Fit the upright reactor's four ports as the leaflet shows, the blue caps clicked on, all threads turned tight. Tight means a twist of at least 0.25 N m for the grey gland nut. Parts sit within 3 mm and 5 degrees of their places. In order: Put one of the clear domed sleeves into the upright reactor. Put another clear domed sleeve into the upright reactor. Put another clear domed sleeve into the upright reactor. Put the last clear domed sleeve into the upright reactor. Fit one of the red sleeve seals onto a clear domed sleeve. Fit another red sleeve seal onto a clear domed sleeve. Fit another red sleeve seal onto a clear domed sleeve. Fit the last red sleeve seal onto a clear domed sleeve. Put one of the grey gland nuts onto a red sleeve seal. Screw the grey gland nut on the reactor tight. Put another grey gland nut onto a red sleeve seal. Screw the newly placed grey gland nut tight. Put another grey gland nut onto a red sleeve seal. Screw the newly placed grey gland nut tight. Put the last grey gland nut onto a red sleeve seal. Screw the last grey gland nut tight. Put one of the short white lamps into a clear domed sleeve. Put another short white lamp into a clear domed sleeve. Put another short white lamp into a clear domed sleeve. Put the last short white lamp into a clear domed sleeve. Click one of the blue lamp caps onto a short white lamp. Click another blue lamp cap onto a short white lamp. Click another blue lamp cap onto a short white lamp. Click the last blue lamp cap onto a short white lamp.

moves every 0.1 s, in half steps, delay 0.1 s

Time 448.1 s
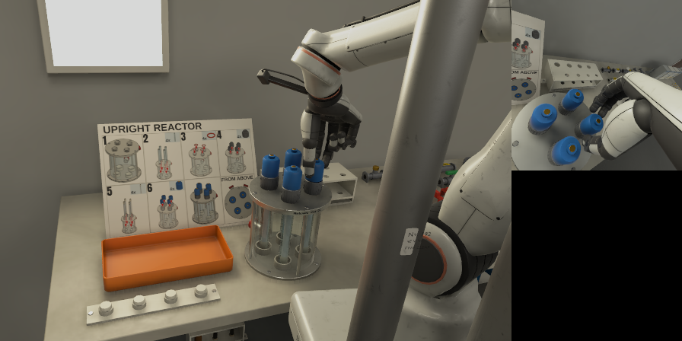C525 R543598469500600500545500589045t522532676i534598678m509600678r486557594l470555584e594504359

Rt500504500i500496500m500495500
Rt500504500i500496500m500495500
Ri500495500m500495500
Rt500504500i500495500m500495500
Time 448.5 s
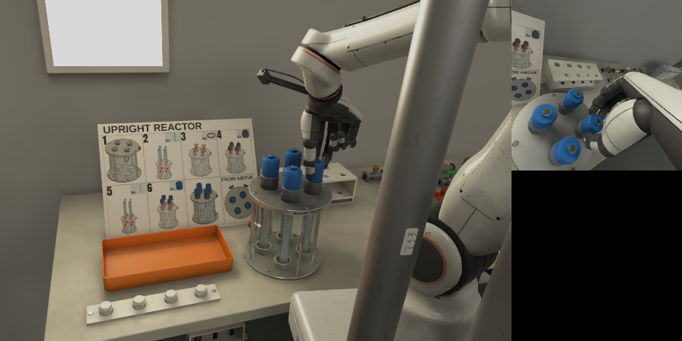C525 R543598469500600500545500589035t522537677i534593678m509594678r486557594l470555584e594504359

Rt499500500i499500500m500499500
Rt501515496i498494498m500493497r500500498l500500498
Rt503531490i498486495m499486494r500500496l501500496
Rt504542484i497480493m499480491r500500496
Rt504540485r500500496l501501496
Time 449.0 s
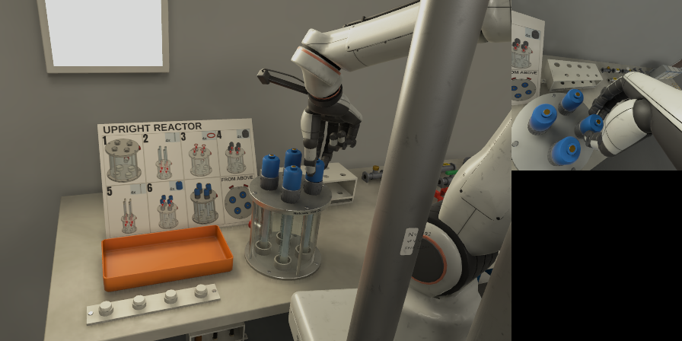C525 R543598469500600500545500589031t522540676i533592678m509593678r486557592l470555583e594504359

Ri497479493m499479491r500500496l501501496
Rr500500496
Rr500501496l500501497
R502500499r500501496l500501497
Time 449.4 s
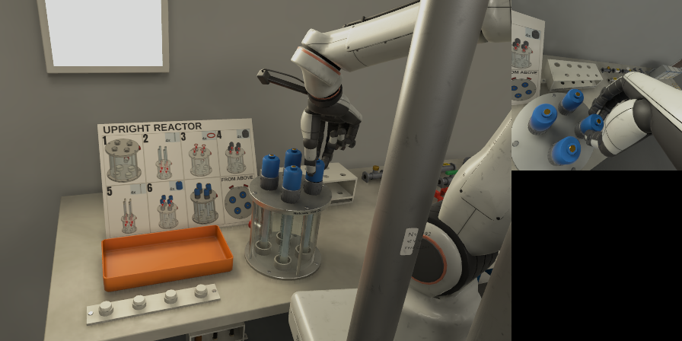C525 R543598469500600500545500589030t521541676i534591678m508592678r486557587l470556578e594504359

R502508499
R500518500r499501496l500501497
R502526499
R502532499
